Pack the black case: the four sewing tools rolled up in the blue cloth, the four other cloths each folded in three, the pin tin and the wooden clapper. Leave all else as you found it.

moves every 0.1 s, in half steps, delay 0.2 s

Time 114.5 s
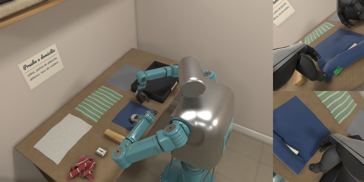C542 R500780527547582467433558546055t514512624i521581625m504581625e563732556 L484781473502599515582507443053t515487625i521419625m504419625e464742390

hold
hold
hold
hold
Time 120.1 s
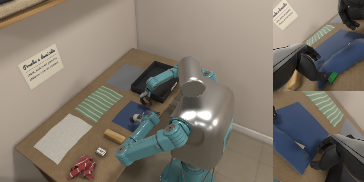C542 R506783520525595483421530554037t515521624i521573625m504573625e572736559 L486787479490598520582519446056t515489625i521418625m504417625e468748396

R519510482512500518500t500503500i500496500m500495500e512508501
R517510482511500517500t500504500i500496500m500496500
R515510484511500517500t500504500i500496500m500495500 L500500500
R514512486510500514500t500504500i500496500
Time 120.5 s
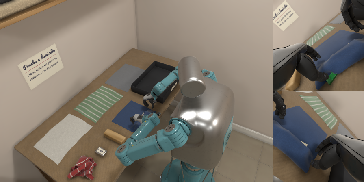C542 R509785517511599492418513556028t515524624i521568625m504566625e575738560 L486788480489597520582521446056t515489625i521418625m504417625e468749397

R512512489508500510500t500504500i500496500m500495500
R507512493504500508500t500504500i500496500
R505512496504500505500t500504500i500496500
R504514498t500504500
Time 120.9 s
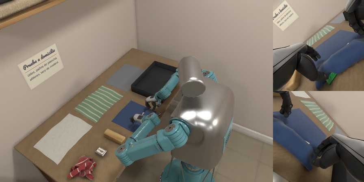C542 R512788514502600499418502557018t516529624i521563625m504561625e577741559 L486788480489597520582521446056t515489625i521418625m504417625e468749397

R501516498t500501500i500499500m500499500
R500518500t500505498i500497499m500498499 L500504500
R500518500t499500500i501500500m500500499 L499510502
R500518500t500504499i500498499m500499499 L499518502
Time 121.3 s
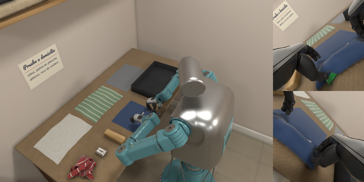C542 R512791514500600500418500557011t516533624i521560625m504559625e578743558 L486788480489597520582521446056t515489625i521418625m504417625e468749397

R500516500t500505499i500497499m500498500 L500520500e500502500
R500514500 L498518499
R500512500 L497514501
Rt500502500i500499500 L499510502
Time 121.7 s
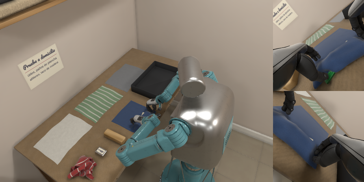C542 R512794514500600500418500557004t516538623i521557624m504557624e579745557 L486791480489597520582521446056t515489625i521418625m504417625e469750397

L500508500
Rt499495502i500504502m500503501
hold
Ri500503501 Lt500501500
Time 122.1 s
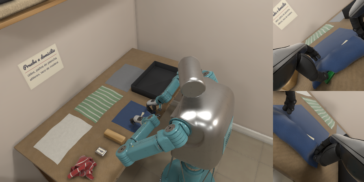C542 R512795514500600500418500557001t516540623i521556624m504556625e579746557 L486792480489597520582520446055t515488624i521418625m504417625e469750397

Rm500502500
Ri500501500 Lt500502500
hold
hold
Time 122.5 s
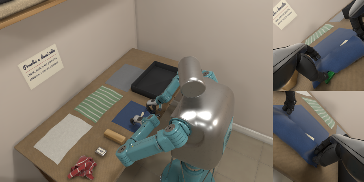C542 R512795514500600500418500557009t515535624i521559625m504559625e579746557 L486792480489597520582520446055t515488624i521418625m504417625e469750397

hold
hold
hold
hold
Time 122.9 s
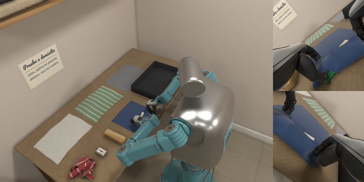C542 R512795514500600500418500557009t515535624i521559625m504560625e579746557 L486792480489597520582520446056t515489624i521418625m504417625e469750397

R500504500 L498506499t500502500
L498504499
R500504500t500499500 L498504496
L499504494
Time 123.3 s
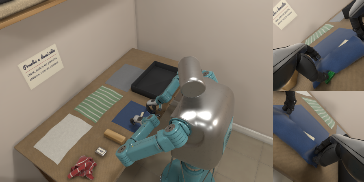C542 R512795514500600500418500557009t515535624i521559625m504559625e579746557 L486792480489597520582520446056t515489624i521418625m504417625e469750397

L497504491
Rt501499500m500500501 L495504489
Rt501498500 L493504486
L492504483t499501501
